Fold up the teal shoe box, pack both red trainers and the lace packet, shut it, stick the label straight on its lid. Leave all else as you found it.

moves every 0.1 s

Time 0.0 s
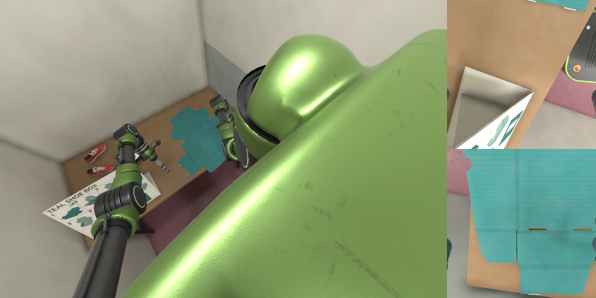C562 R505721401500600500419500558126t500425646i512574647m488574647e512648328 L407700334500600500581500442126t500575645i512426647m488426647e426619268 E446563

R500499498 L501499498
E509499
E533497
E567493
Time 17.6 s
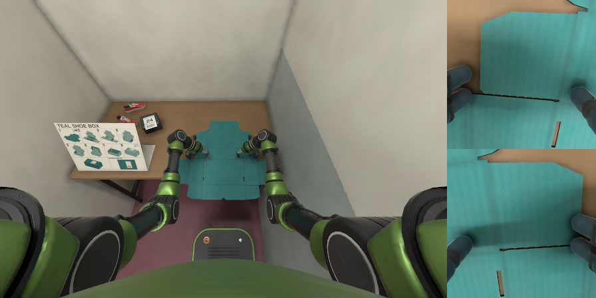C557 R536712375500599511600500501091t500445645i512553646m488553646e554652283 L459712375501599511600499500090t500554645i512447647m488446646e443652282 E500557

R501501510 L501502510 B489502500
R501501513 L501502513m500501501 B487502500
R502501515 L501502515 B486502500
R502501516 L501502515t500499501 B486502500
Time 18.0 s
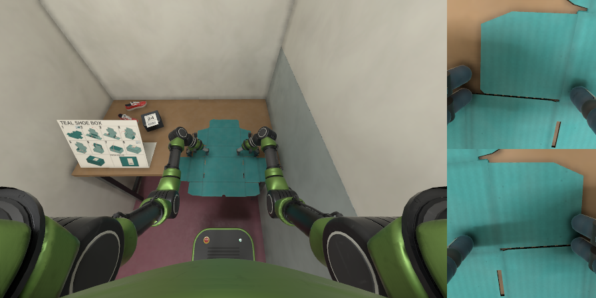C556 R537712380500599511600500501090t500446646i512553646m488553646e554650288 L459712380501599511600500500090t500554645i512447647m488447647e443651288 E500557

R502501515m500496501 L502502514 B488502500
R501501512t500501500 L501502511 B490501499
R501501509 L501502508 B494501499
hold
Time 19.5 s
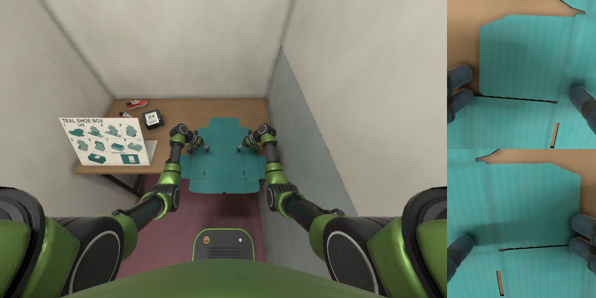C556 R537711384500599510600500501089t500446646i512553646m488552647e554648292 L460711384501599510600499500084t500551645i512449646m488450646e443648292 E500557

R476477482500500499500 L503461485503506502500t500486493i500512495m500514494
R462485469500501498500t500499500m500501500 L507462468505512503500t500486486i500513489m500514487
R451495460500501497500m500502500 L513473446509521506500t500492494i500508495m500506496
R446501456500501497500 L518483430512528508500t500491498i500508498m500507499
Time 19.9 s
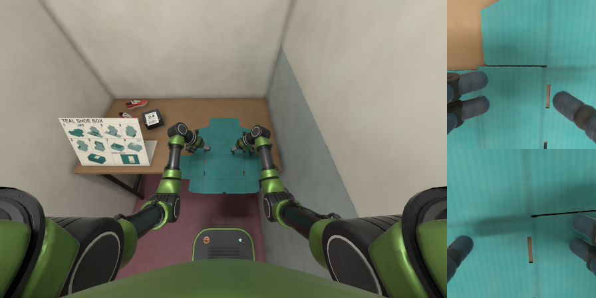C557 R526706375502599510600498500089t500446646i512553646m488552647e551651284 L462700375499599517599503487053t500535634i512464638m488465637e444652284 E500557

R448506458500501497500 L520492418513533509500t500497496i500504494m500504495
R453510463 L521496414514536510500i500502493m500502493
R467517474500501498500 L522498413514537510500i500501493m500500494
R481522485 L523501414515538511500t500499499i500500499m500499500
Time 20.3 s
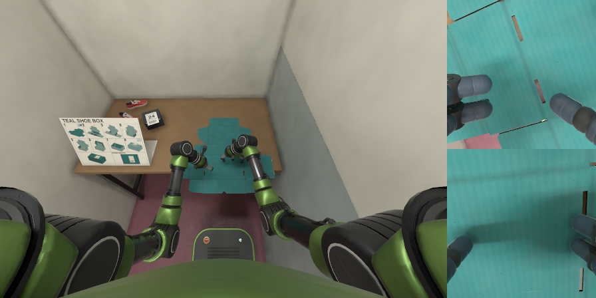C556 R512710365505599510600495499090t500446646i512553646m488552647e548655276 L469699350498594533587518453046t500532630i512468631m488469631e445658259 E500557

R493520493 L526508419514540514500t500490495i500507496m500507497
L528516424514542517500t500500499i500501499m500501499
L531525431514544520500
L531529439514543521500t500506502i500497501m500497501
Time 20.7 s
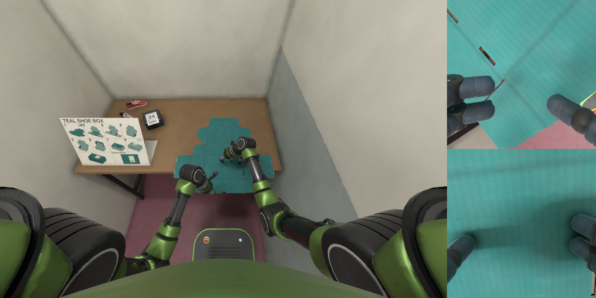C556 R511712366503599511600497499088t500448645i512553646m488552647e547655276 L477704328499588548554541426043t500530629i512470630m488470630e439658236 E500557

L523523457511533517500
Rt500497501 L513514476
hold
Rt500496501
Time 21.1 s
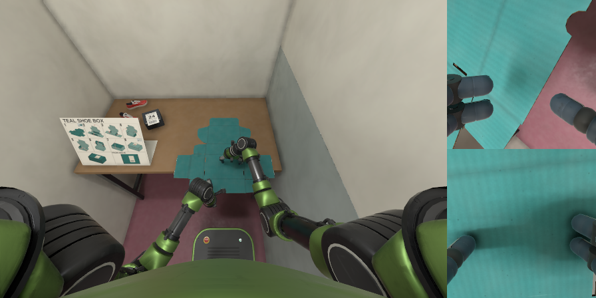C556 R511712366502599511600498499087t500448645i512553646m488553647e547655276 L482708320500584555530552420045t500532630i512469630m488470631e432656230 E500557

Rt500495500
hold
Rt500494500
hold
Rt500494500m500501500
Rt500493500 L500501501
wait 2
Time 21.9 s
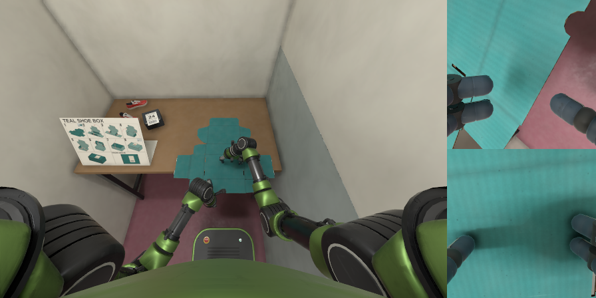C556 R511712366502599511600498499088t500448645i512553646m488553647e547655276 L482708320501584555530552420046t500532630i512469630m488470631e432656230 E500557

Rt500493500
Rt500492500
hold
Rm500501500
Rt500492500 L499509501
L499526501
